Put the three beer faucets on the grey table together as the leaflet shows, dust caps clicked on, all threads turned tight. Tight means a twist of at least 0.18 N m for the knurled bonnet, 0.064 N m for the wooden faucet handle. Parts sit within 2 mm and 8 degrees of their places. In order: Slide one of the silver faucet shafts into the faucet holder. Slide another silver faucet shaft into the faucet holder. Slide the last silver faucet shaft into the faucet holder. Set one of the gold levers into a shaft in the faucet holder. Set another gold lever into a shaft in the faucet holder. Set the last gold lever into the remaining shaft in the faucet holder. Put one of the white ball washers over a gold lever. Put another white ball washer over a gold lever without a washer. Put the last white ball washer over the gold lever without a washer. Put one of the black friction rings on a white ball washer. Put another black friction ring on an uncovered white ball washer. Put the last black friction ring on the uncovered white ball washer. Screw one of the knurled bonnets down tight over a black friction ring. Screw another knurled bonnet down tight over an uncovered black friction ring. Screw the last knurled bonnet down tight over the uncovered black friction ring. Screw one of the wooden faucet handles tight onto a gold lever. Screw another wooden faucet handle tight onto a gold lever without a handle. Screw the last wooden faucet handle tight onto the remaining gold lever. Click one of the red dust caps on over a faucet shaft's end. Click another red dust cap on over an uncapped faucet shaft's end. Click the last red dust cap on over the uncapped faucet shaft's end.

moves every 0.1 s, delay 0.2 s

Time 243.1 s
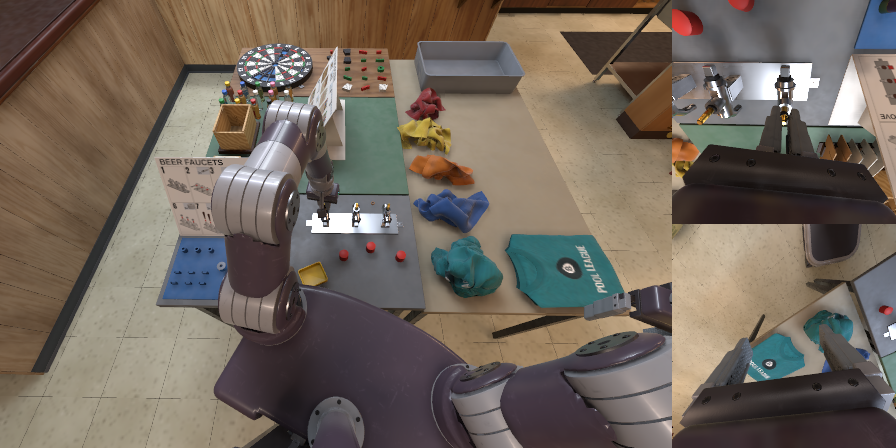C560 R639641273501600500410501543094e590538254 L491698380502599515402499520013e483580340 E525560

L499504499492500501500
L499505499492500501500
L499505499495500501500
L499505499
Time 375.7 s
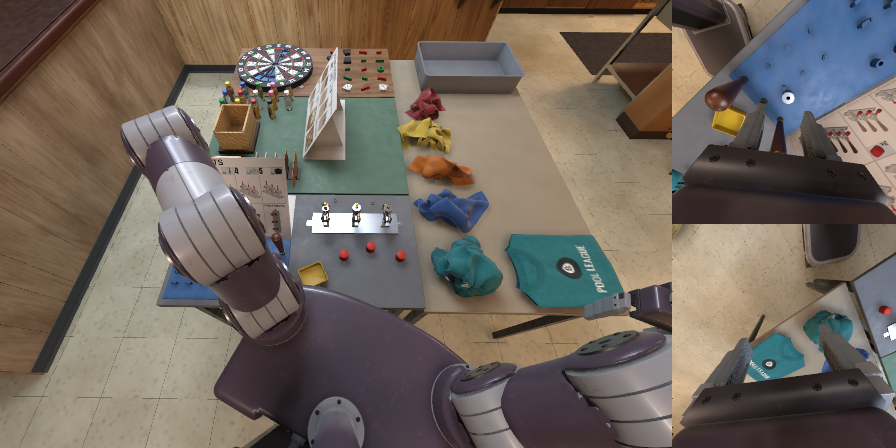C560 R639641273501600500410501543094e591538254 L434696332502600501429501570050e441570320 E525560

Re500500500 L503518502507495497500e510525477
Re500500500 L505517503508497495500e501522487
Re500500501 L505519506509499494500e492521495
L503519508510500495500e487520500
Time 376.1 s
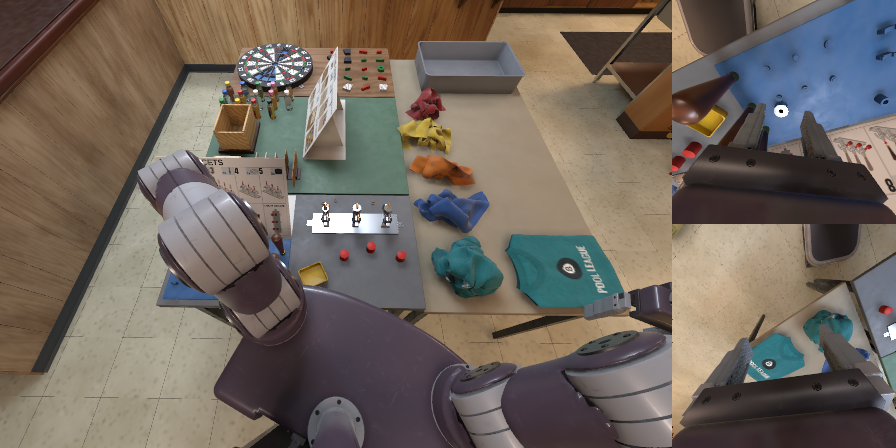C560 R639641273501600500410501543094e591538254 L432707331505600507415501553050e442583313 E525560

Re499500500 L501514508509500496500e491516498
L501509505506500497500e494511498
L501504502503500499500
hold
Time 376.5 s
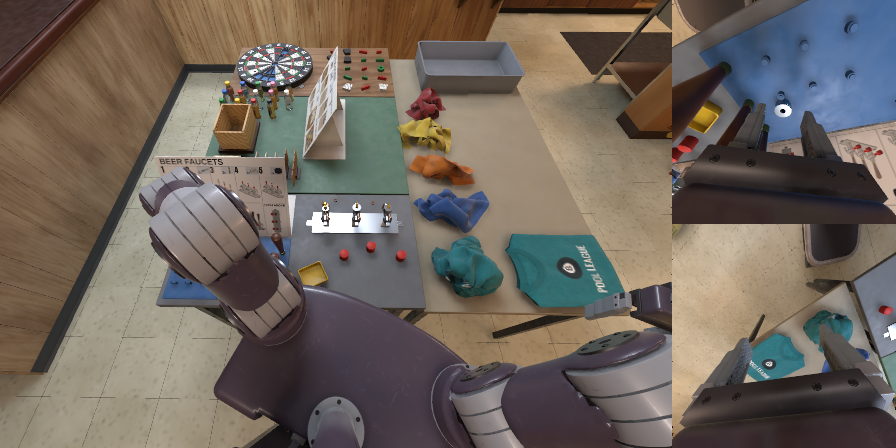C560 R639641273501600500410501543094e591538254 L435715334513597519415501552050e438591312 E525560

hold
hold
hold
hold
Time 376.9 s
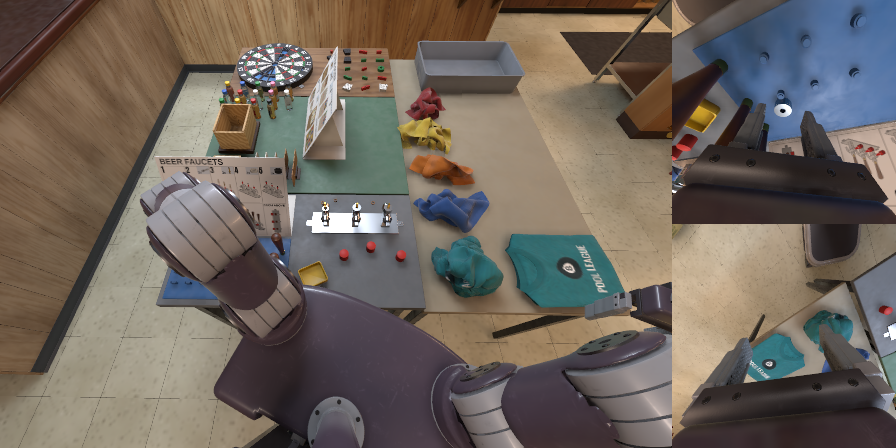C560 R639641273501600500410501543094e590538254 L435716335514597522415501552050e437592312 E525560

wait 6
L501500499
hold
L500499500
hold
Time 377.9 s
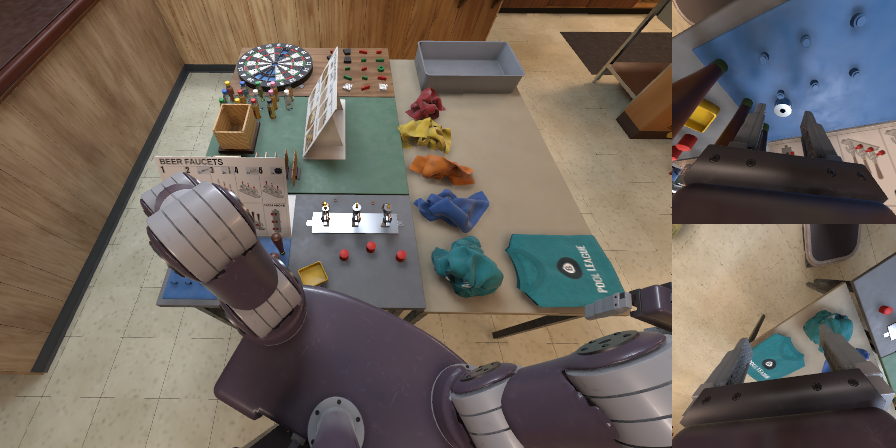C560 R639641273501600500410501543094e591538254 L435716335514597522415500552050e437592312 E525560

hold
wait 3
L501509501
L502518503501500500491
L503521504
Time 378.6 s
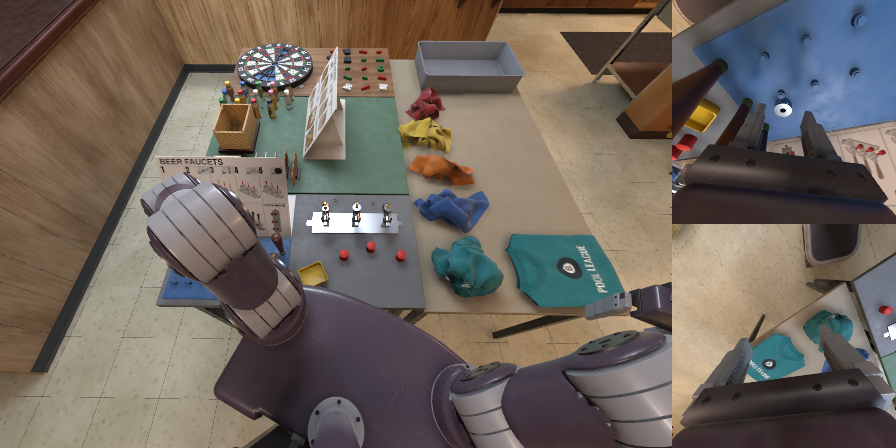C560 R639641273501600500410501543094e590538254 L435716335514597522415500552050e437592312 E525560

L503520504
L502515503
L501509502
L500504501
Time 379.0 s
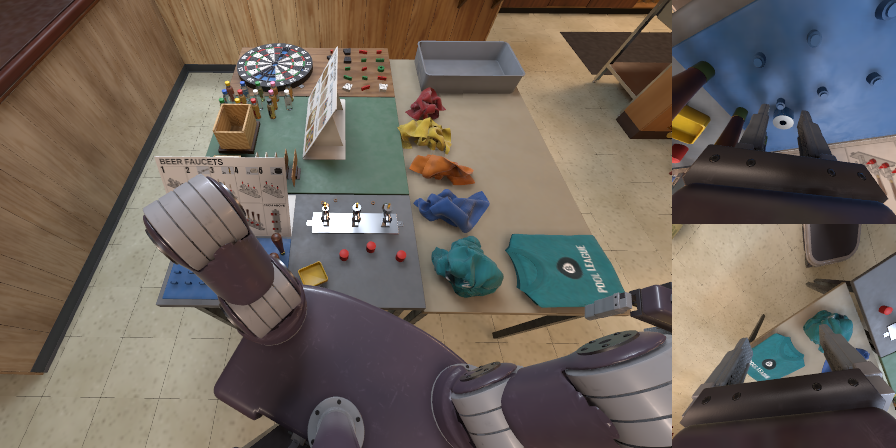C560 R639641273501600500410501543094e591538254 L436726337514596522415500552041e437601313 E525560

hold
L500499499
L500499499500500501483
hold
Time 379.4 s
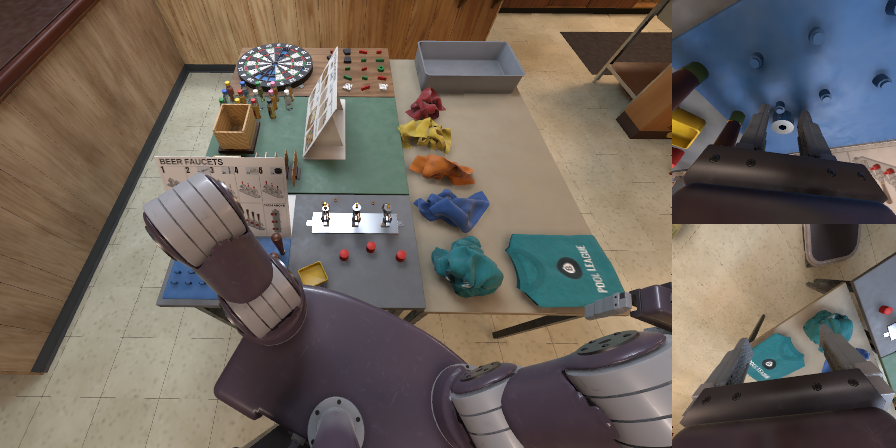C560 R639641273501600500410501543094e590538254 L436727337514596523415500552041e438604314 E525560

hold
hold
L500500500500500499494
hold
L500499499500500500500
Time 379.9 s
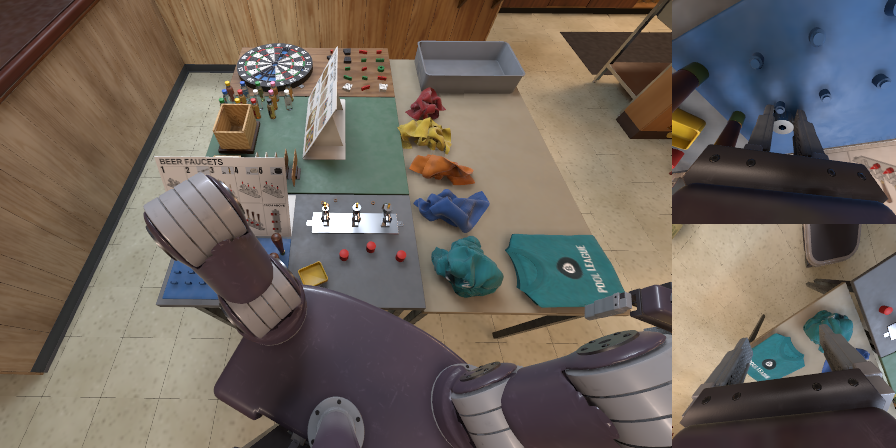C560 R639641273501600500410501543094e590538254 L436727337513597523415499552029e438604314 E525560

hold
hold
L499491498
L497484497
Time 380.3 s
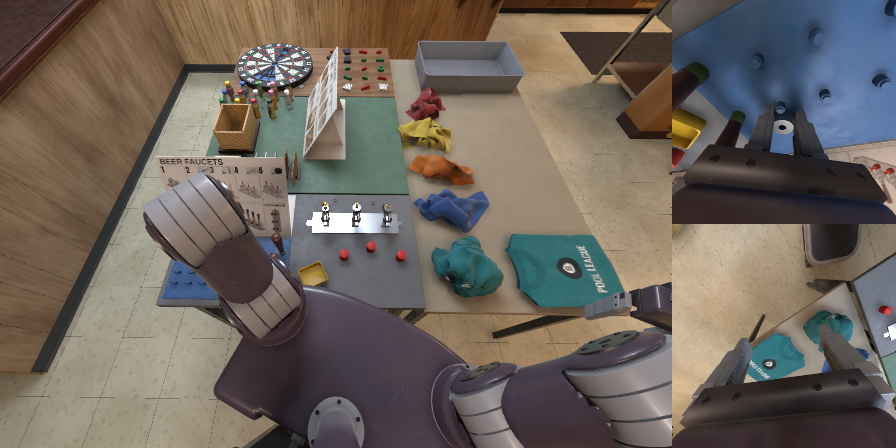C560 R639641273501600500410501543094e591538254 L436727337514596522415500552029e438603314 E525560

L495485503
L493490510
L494498513
L496504512500500500500
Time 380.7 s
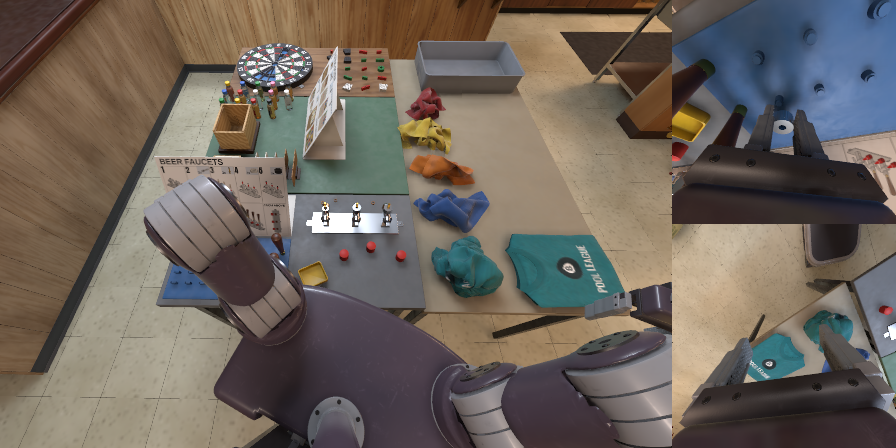C560 R639641273501600500410501543094e590538254 L435722338513596523415500552029e437599314 E525560

L499508507
L501510504
L502510502
L501508501500499500512
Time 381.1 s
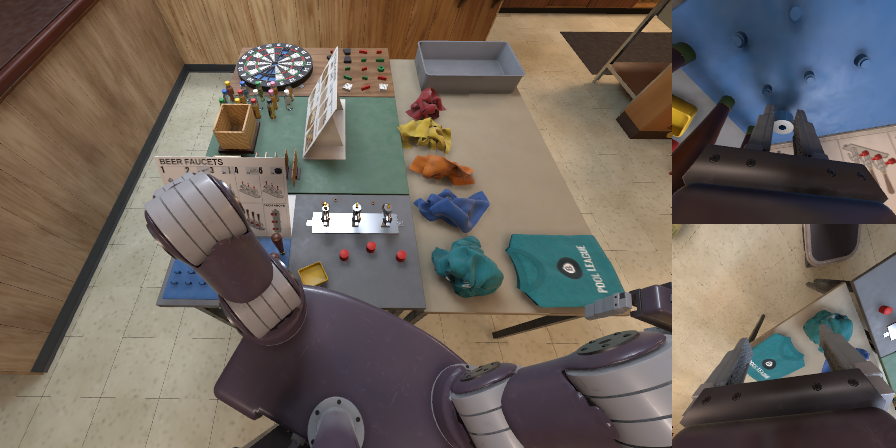C560 R639641273501600500410501543094e591538253 L434724342514597522415500552029e436600318 E525560

L500504500
hold
hold
hold
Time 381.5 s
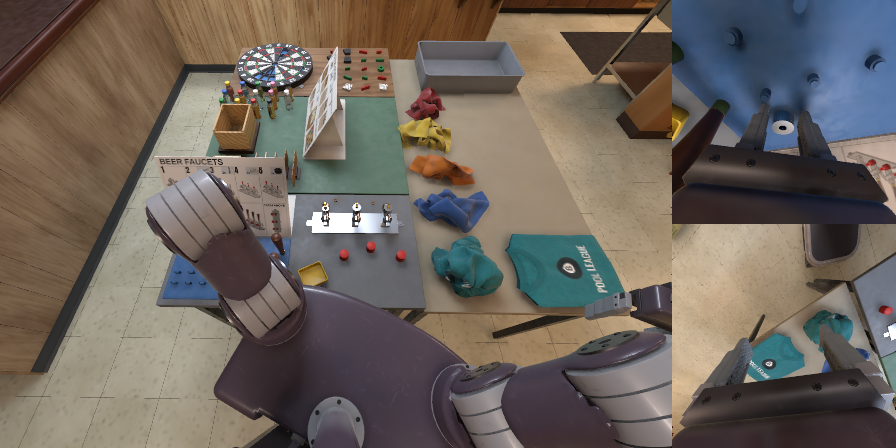C560 R639641273501600500410501543094e590538254 L434727343514597522414500551041e436604319 E525560

hold
L498491496493500505500
L496484494486499508509
L498480496485491508500
L500480499487482507500
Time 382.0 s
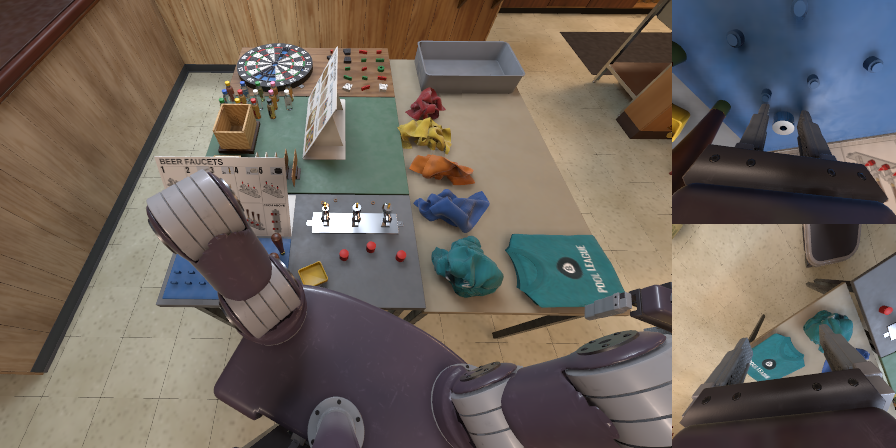C560 R639641273501600500410501543094e591538254 L434726342511598518414500551041e437602320 E525560

L503484503492474504500
L505489506497470501500
L505492506499473499500
L504494504500480499500
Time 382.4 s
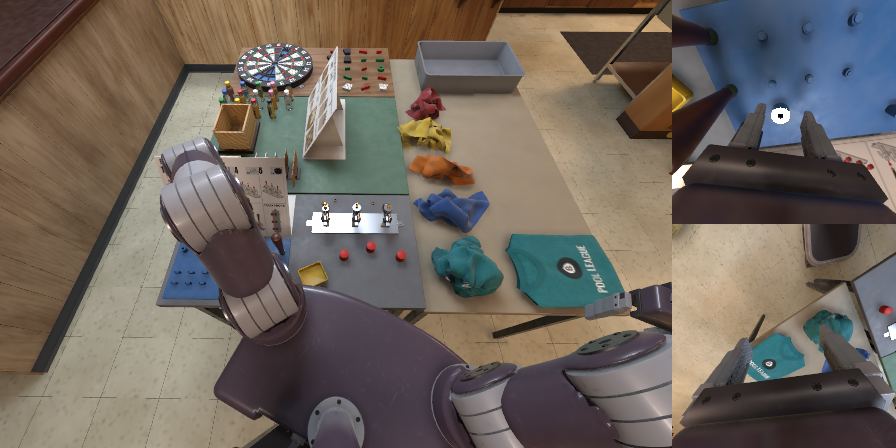C560 R639641273501600500410501543094e590538253 L433718342499600501404499529050e439592333 E525560

L502496503500487500500
L501497501500492500500
hold
hold
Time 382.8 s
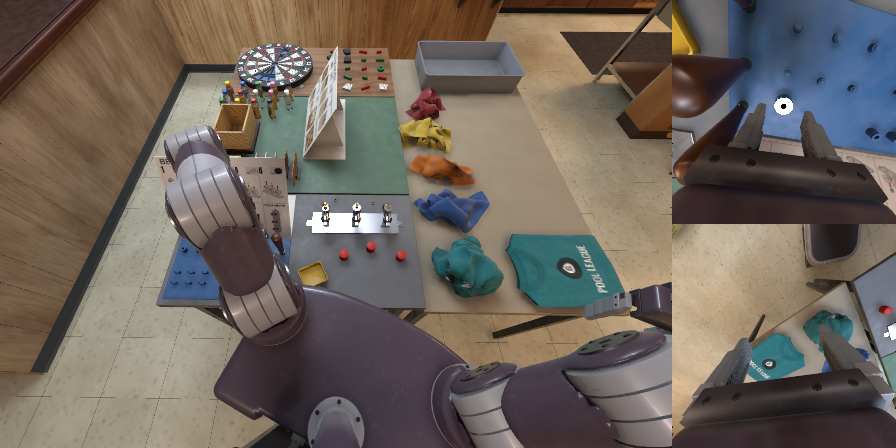C560 R639641273501600500410501543094e590538254 L435716345499600500400499497050e440589336 E525560

hold
hold
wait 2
L500509499500500500491
L500520500500499499500
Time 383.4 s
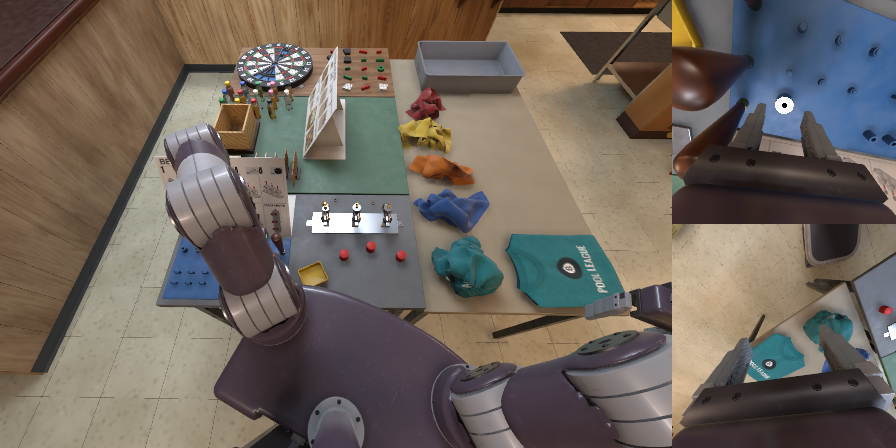C560 R639641273501600500410501543094e590538254 L435715345499600500400499494050e440589336 E525560

L499523500
L499522500
L499516500
L499510500
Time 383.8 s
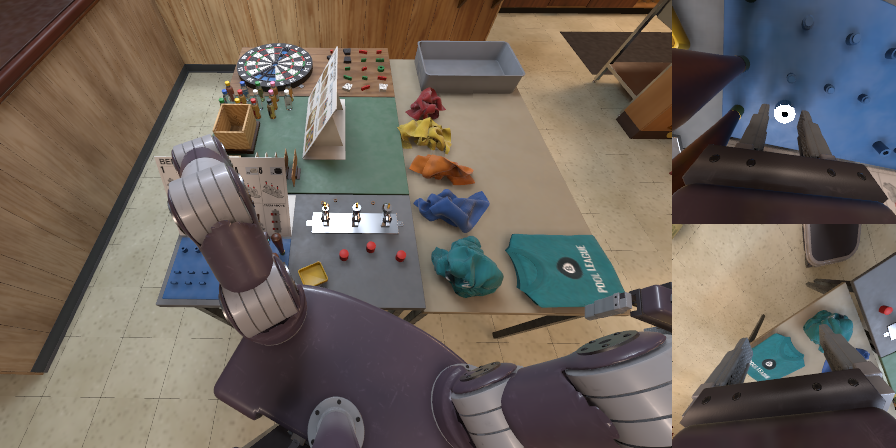C560 R639641273501600500410501543094e590538254 L435724345500600500400500493041e439596337 E525560

hold
hold
L500499499
L500500499500500500483
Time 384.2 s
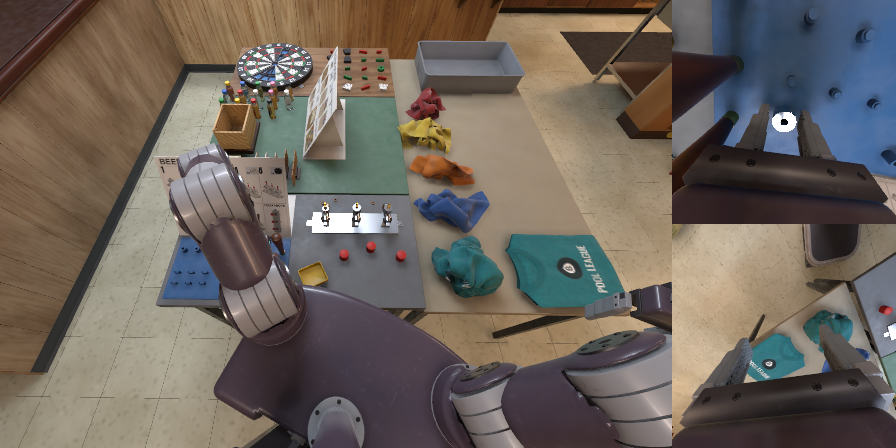C560 R639641273501600500410501543094e590538254 L435728345500600500400500493041e439601337 E525560

hold
hold
L500499499
hold
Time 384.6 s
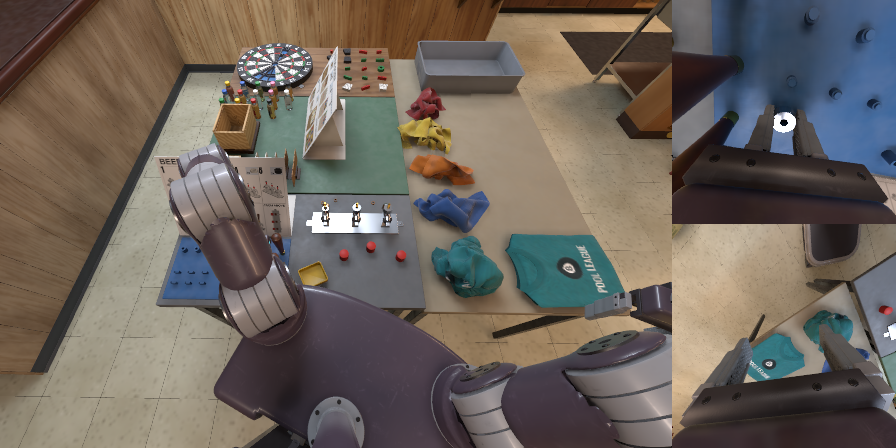C560 R639641273501600500410501543094e590538254 L435728345500600500400500493029e439601337 E525560

L500499499500500500495
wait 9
L500499500
hold
hold
hold
hold
L500488499e503490491
Re503498501 L499476499e503478491
